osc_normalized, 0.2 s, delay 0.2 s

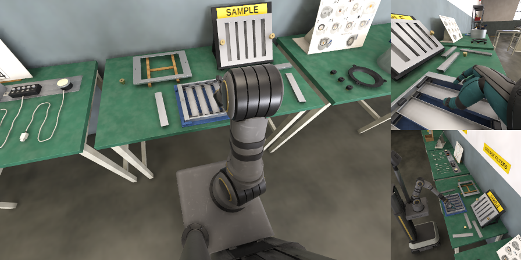R 506 -153 49, 71 -1 -70, -2 -100 0, 24, tips 13 14 105, 14 65 105, 6 37 54. Base. Camera 5 144 602, 49 -11 -87, -22 -98 0

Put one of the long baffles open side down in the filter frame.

[-0.008, 0.278, 0.017, 0.003, -0.014, 0.009, 0.42, 0.000, 0.000, 0.000, 0.000, 0.000, 0.000, 0.000, -0.004, 0.009, 0.000, 0.000, 0.000]
